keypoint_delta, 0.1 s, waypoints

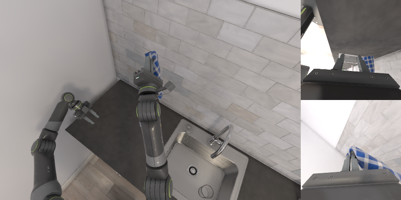R 17 410 463, -1 -17 98, 70 70 13, 4. L -309 918 457, 64 71 -29, 41 0 91, 40. Camera 1267, 5 83 56, 100 -6 0

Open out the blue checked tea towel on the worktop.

R500500500497497500503503501 L499501500501499502502499501
